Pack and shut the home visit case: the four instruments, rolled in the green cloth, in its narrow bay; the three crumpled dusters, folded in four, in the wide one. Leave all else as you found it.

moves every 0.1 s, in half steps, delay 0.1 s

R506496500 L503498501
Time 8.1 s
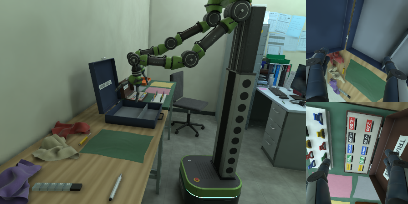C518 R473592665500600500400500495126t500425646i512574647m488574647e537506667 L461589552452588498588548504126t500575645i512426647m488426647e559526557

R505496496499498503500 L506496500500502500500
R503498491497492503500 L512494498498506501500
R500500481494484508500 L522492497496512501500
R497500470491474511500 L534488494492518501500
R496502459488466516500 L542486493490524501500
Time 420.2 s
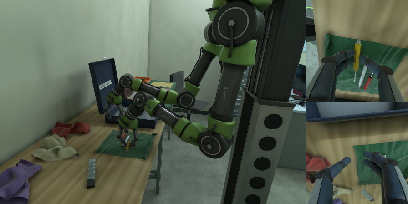C518 R447612512499600491599500483029t500476645i512523646m488523647e550577509 L476621456501600501400501507008t500513645i512487646m488487646e559582402

L510514579501514502500
L507520556500510500500
L505524536t500490496m500510496
L504526520
L503524510500502500500
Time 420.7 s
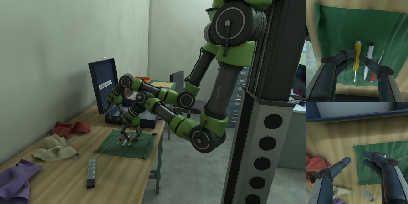C518 R447612512499600491599500483029t500476645i512523646m488523647e550577509 L477625472501600500401501516008t500513645i512487646m488487646e554581407

L503518503
L502514499
hold
hold
L502500499
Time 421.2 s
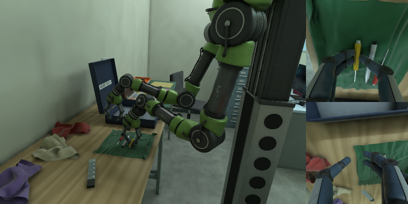C518 R447612512499600491599500483029t500476645i512523646m488523647e550577509 L478629473501600500401501517008t500513645i512487646m488488646e554581408

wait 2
Lt500495498i500505498m500505498
Lt500499500i500501500m500501500
Lt500502500i500498500m500498500
Lt500503500i500497500m500497500
Li500497500m500497500
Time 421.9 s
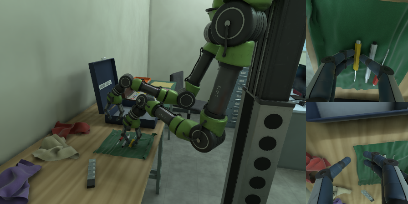C518 R447612512499600491599500483029t500476645i512523646m488523647e550577509 L478629473501600500401501517012t500515645i512486646m488486647e554581408

Lm500497500
Lt500502500i500498500
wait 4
Lt500501501
hold
hold
L502496499t500508500i500491500m500491500
L502492499t500509500
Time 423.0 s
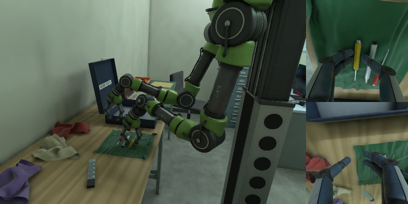C518 R447612512499600491599500483029t500476645i512523646m488523647e550577509 L478629473501600500401501517019t500519646i512483646m488483647e554581408

L501482497
L501476497i500496500m500496500
L498468492503498501500
L496466487
L490468468502494499500
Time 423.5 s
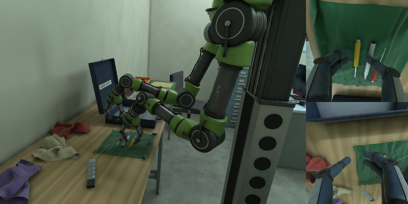C518 R447612512499600491599500483029t500476645i512523646m488523647e550577509 L477625472501600501401501517036t500528646i512474646m488474647e554581408

L482474449500492500500
L472480425500488500500
L465486408498486501500
L461490397498484501500
L460492393498482501500
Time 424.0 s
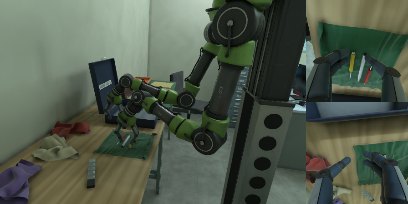C518 R447612512499600491599500483029t500476645i512523646m488523647e550577509 L472621460501600501400501510037t500528646i512474646m488474647e555582405

L457490392498482501500
L457492392498482501500
L457492392498482501500
L457492392498482501500
L459494391498482501500
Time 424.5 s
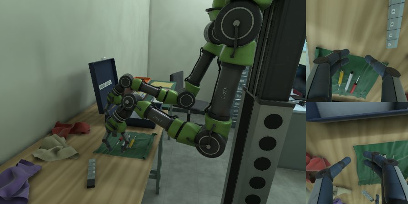C518 R447612512499600491599500483029t500476645i512523646m488523647e550577509 L462619436501600501400501496037t500528646i512474646m488474647e557582402

L459496389498482501500
L459502391498482501500
L459508391498480501500
L460514393498480501500
L460516395498480501500
